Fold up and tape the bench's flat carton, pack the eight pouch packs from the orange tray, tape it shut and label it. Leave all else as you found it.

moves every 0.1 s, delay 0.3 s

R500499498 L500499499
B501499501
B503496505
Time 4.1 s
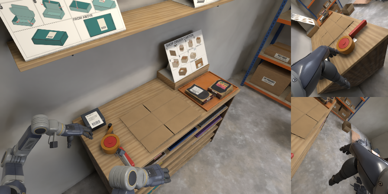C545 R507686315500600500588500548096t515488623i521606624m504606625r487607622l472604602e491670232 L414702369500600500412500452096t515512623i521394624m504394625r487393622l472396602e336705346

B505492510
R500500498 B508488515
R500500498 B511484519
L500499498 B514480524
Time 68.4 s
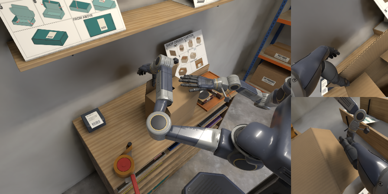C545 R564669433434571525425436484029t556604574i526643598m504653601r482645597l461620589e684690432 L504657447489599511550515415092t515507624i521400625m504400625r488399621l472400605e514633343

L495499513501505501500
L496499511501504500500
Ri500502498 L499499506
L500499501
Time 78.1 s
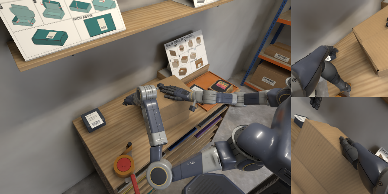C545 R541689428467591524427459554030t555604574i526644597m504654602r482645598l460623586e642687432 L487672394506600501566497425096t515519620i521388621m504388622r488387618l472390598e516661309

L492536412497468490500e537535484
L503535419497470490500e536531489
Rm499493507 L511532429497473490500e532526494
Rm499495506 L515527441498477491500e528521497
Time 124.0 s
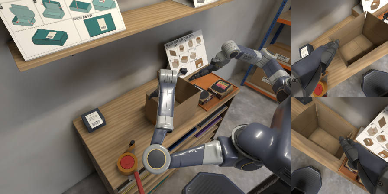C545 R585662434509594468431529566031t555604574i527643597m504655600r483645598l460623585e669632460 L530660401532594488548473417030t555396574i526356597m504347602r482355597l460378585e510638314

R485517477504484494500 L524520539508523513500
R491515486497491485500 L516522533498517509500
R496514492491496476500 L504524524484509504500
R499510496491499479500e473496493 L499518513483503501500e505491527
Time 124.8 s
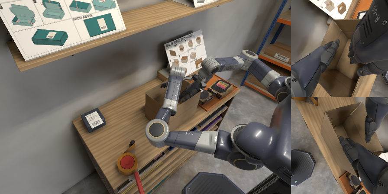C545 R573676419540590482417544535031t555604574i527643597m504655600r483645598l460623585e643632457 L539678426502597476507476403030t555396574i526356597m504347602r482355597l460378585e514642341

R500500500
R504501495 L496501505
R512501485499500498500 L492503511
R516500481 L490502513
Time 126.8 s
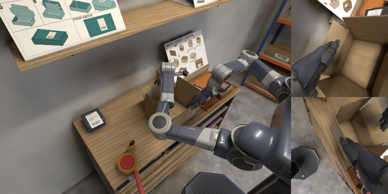C545 R583677406541589482418545535032t555604574i527645595m504655600r483645598l460623585e643632457 L531680437502597476506476403030t555396574i526356597m504346602r483358601l460378585e517641349

R487486524508500518500i499500500e522499506 L508479477515504500500r501497494
R492484525510500523500i498502497e532500507 L494480478518509498500r503498498
R501486534508501520500e542505507 L477483479517517496500r503499499
R510490547503501512500e548511504 L461488479513524495500
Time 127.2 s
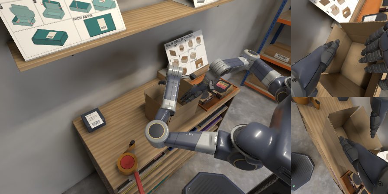C545 R576674415529595487413532537029t555604574i529640601m504655600r483645598l460623585e646632458 L537674429500599488506488401030t555396574i526356597m504347602r479354596l460378585e513642341

R516493559500502505500i499501499e548513501 L451491479511528495500
R519494567498502502500e545513498 L450493479511529495500r500501501
R521494567498502502500e539513496 L453493480511528495500
R521494563498502502500e528509495 L456492481510526496500r500502501
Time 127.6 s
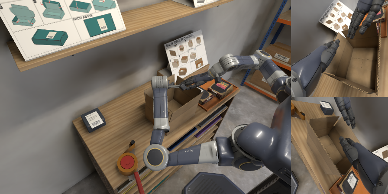C545 R577668437505600495409507540030t555604574i527643597m504655600r483645598l460623585e669636460 L522667420508599512473514405030t555396574i526356597m504347602r482353595l460378585e513653320

R519495556e518506496 L461492483509524497500
R516499545500499501500e511505497 L468494485507520497500
R513502536499497501500 L473496488505517498500
R513505533500494502500 L478496491504514499500
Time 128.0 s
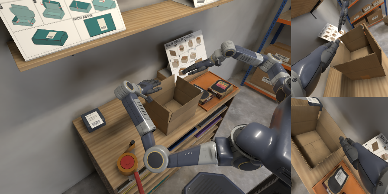C545 R584666462503600492409506542031t555604574i527644597m504655600r483645598l460623585e680639459 L504664413520596522443529423030t555396574i526356597m504347602r482355597l460378585e513654322

R515515530501487503500 L490497495502508500500r500500501
R517525525501480503500 L499498498
R516532517502474504500
R515535510502471504500e499523494
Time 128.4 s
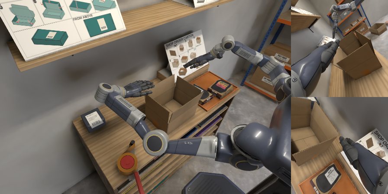C545 R591670480501600491405503531031t555604574i527644597m504655600r483645598l460623585e686645457 L493663408530592525428539442030t555396574i526356597m504347602r482355597l460378585e512644335

R513535506502470503500e493516497
R511532505503469502500
R511530503503468501500
R510527501502468500500
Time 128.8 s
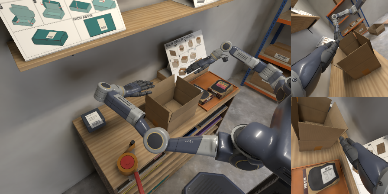C545 R597684486498600493400498490031t555604574i527644597m504655600r483645598l460623585e686655455 L493662408529593524428537442030t555396574i526356597m504347602r482356598l460378585e512643335

R510525500502468499500
R509521499502473500500
R505511499502485500500
R502503499
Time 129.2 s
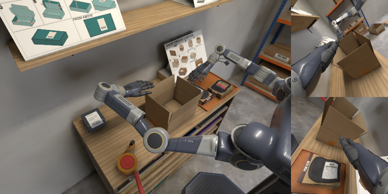C545 R601697487501600495416498445031t555604574i527644597m504655600r483645598l460623585e677658456 L493662408529593524428537441030t555396574i526356597m504347602r482356598l460378585e512643335

hold
R501499499500500500500
hold
hold
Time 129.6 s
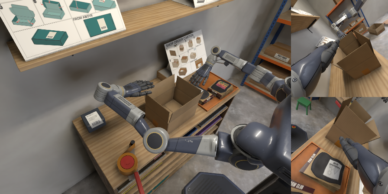C545 R603700487501600497425499434031t555604574i527644597m504655600r483645598l460623585e674657456 L493662408529593524428537441030t555396574i526356597m504347602r482356598l460378585e512643335

hold
hold
L502500498
L503500497
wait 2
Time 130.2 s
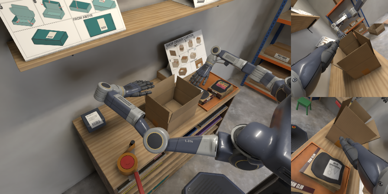C545 R603700487501600497425499434031t555604574i527644597m504655600r483645598l460623585e674657456 L493662408529593524428537441030t555396574i526356597m504347602r482356598l460378585e512643335

L501499499
Rt507496501i500499501m500499500
Rt527473512i498495504m500497502r500499501
Rt527440529i496491507m500488507r502495504l502500500
Rt500411538i495490508m500482505r503493504l505501500
Rt455401526i497492505m500483502r504489505l507502499
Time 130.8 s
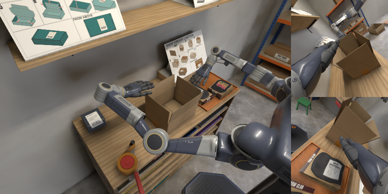C545 R603700487501600497425499434031t557603575i527643597m504655601r483645598l460623585e674657456 L493663408529593524428537441030t555396574i526356597m504347602r482356598l460378585e512644334

Rt437420504m499493498l506502499
Rt450456492m499496499r502495501l504501499
Rt475480489
Rt493492493m500498500r500499500
